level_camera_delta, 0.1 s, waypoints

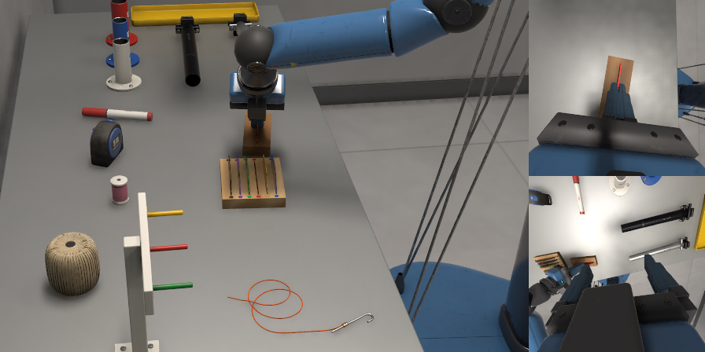R -112 581 1587, 0 100 0, -6 0 100, 94. L 5 809 1405, 1 87 50, 100 0 -2, 1. Camera 854, 1 55 83, 100 -2 0

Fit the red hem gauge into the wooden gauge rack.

R500500500 L501500500500500500499
